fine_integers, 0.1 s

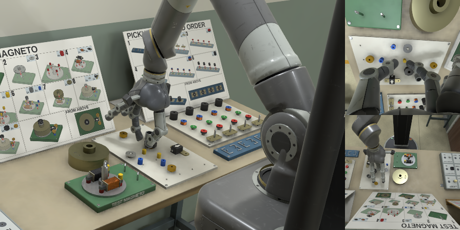R 618 -150 65, 6 0 -100, 100 1 6, 19, tips 0 -22 176, 30 124 157, 0 20 178, -30 125 157. Camera -412 871 778, 62 -68 -40, -70 -71 11
61786,-15017,6477,21841,21984,689,1895,0,-2243,17611,3034,12408,15716,0,1981,17802,-3034,12457,15706

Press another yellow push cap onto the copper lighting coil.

62829,-16438,5265,21810,21874,740,1881,0,-2256,17605,3034,12436,15691,0,1990,17849,-3034,12494,15730
